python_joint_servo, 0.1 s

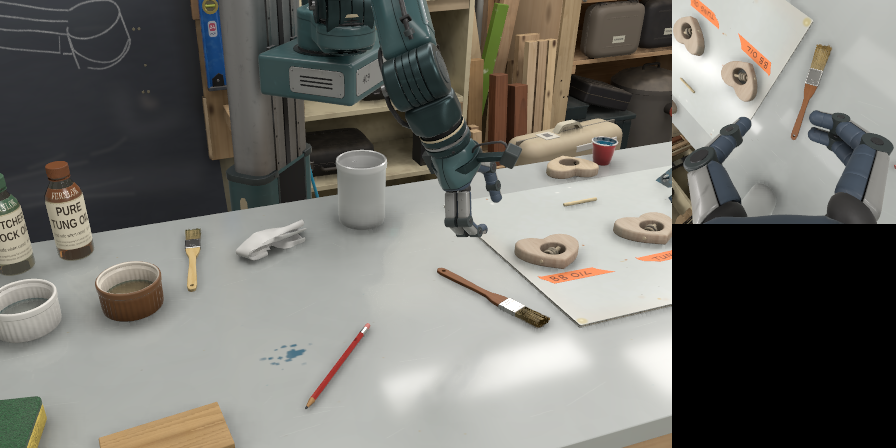R joints 51 1 55 76 34 56 24, 479 -359 126, 35 31 -88, -6 -93 -35, 56, tips 0 -41 119, 10 30 111, -10 30 111. Torso joints 846. Camera 677 -1172 548, -41 78 -47, 89 45 -2
arm.servo_j([0.893, 0.011, 0.963, 1.324, 0.598, 0.978, 0.420])
arm.gripper.move(0.056)
arm.move_thumb(0.000, -0.041, 0.119)
arm.move_index(0.010, 0.030, 0.111)
arm.move_middle(-0.010, 0.030, 0.111)
torso.move(0.846)

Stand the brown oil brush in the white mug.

arm.servo_j([0.770, 0.022, 1.056, 1.207, 0.347, 0.804, 0.825])
arm.gripper.move(0.046)
arm.move_thumb(0.000, -0.029, 0.108)
arm.move_index(0.010, 0.028, 0.109)
arm.move_middle(-0.010, 0.028, 0.109)
